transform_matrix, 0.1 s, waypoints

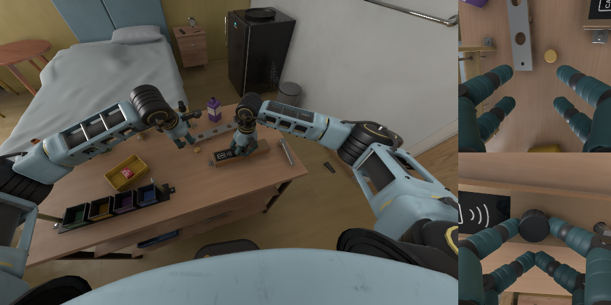R 478 -120 55, 0 0 -100, 29 -96 0, 21, tips 19 -19 130, 19 18 131, -19 6 126, -19 -5 126. L 517 93 150, 42 -13 -90, -90 -21 -38, 41, tips 19 28 131, 19 -28 131, -19 -28 131, -19 28 131. Base. Camera 125 -10 569, 57 -8 -82, -14 -99 0
right matrix: 0.956 0.293 -0.002 0.478 0.293 -0.956 -0.001 -0.120 -0.002 0.001 -1.000 0.055; gripper: 0.021; thumb: 0.019 -0.019 0.130; index: 0.019 0.018 0.131; middle: -0.019 0.006 0.126; ring: -0.019 -0.005 0.126
left matrix: 0.138 -0.899 0.415 0.517 -0.969 -0.210 -0.133 0.093 0.207 -0.384 -0.900 0.150; gripper: 0.041; thumb: 0.019 0.028 0.131; index: 0.019 -0.028 0.131; middle: -0.019 -0.028 0.131; ring: -0.019 0.028 0.131
base: 0.000 0.000 0.000

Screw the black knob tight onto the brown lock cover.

right matrix: 0.807 -0.591 -0.001 0.481 -0.591 -0.807 -0.001 -0.103 0.000 0.001 -1.000 0.055; gripper: 0.007; thumb: 0.019 0.000 0.123; index: 0.019 -0.010 0.117; middle: -0.019 -0.008 0.118; ring: -0.019 0.009 0.118
left matrix: 0.139 -0.903 0.408 0.517 -0.970 -0.206 -0.126 0.094 0.198 -0.378 -0.904 0.150; thumb: 0.019 0.028 0.130
